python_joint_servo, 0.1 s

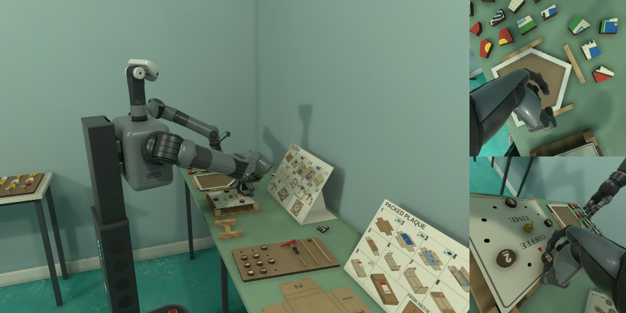R joints 65 16 -68 55 104 -60 -68, 580 82 39, -1 3 -100, -25 97 3, 13, tips 16 26 107, 26 66 109, 6 45 63, -14 43 57. L joints 72 77 -94 90 102 -53 111, 601 355 107, 8 -70 -71, -8 -71 70, 14, tips 17 -25 107, 26 -68 109, 6 -44 74, -13 -40 67. Torso joints 705. Base. Camera -291 -1381 830, 46 83 -32, 87 -49 -2
right.servo_j([1.132, 0.272, -1.184, 0.954, 1.811, -1.047, -1.191])
right.gripper.move(0.013)
right.move_thumb(0.016, 0.026, 0.107)
right.move_index(0.026, 0.066, 0.109)
right.move_middle(0.006, 0.045, 0.063)
right.move_ring(-0.014, 0.043, 0.057)
left.servo_j([1.248, 1.347, -1.638, 1.564, 1.788, -0.924, 1.941])
left.gripper.move(0.014)
left.move_thumb(0.017, -0.025, 0.107)
left.move_index(0.026, -0.068, 0.109)
left.move_middle(0.006, -0.044, 0.074)
left.move_ring(-0.013, -0.040, 0.067)
torso.move(0.705)
base.move(0.000, 0.000, 0.000)

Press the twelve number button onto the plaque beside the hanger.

right.servo_j([1.140, 0.300, -1.180, 1.003, 1.807, -1.052, -1.158])
right.gripper.move(0.015)
right.move_thumb(0.016, 0.025, 0.108)
right.move_index(0.026, 0.067, 0.109)
right.move_ring(-0.013, 0.043, 0.057)
left.servo_j([1.248, 1.348, -1.639, 1.566, 1.787, -0.924, 1.941])
left.move_index(0.026, -0.067, 0.109)
